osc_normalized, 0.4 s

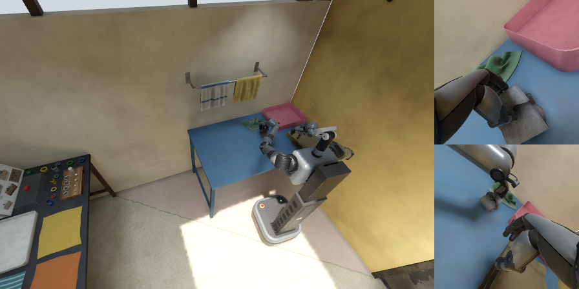R 484 -224 155, 0 -1 -100, 95 32 -1, 50, tips 17 13 123, 27 80 125, 6 80 125, -16 80 121. L 712 -25 54, -9 -1 -100, -99 -4 9, 39, tips 17 -18 124, 26 -75 125, 6 -73 125, -15 -73 122. Base. Camera -526 925 1469, 62 -21 -75, -28 -96 5

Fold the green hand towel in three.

[0.000, 0.000, 0.000, 0.000, 0.000, 0.000, -0.05, 0.000, 0.000, 0.000, 0.000, 0.000, 0.000, 0.000, 0.000, 0.000, 0.000, 0.000, 0.000, 0.022, 0.004, 0.011, 0.005, -0.135, 0.001, 0.06, -0.003, -0.025, 0.001, 0.000, 0.012, 0.003, 0.000, -0.002, 0.002, -0.007, -0.024, -0.010, 0.000, 0.000, 0.000]
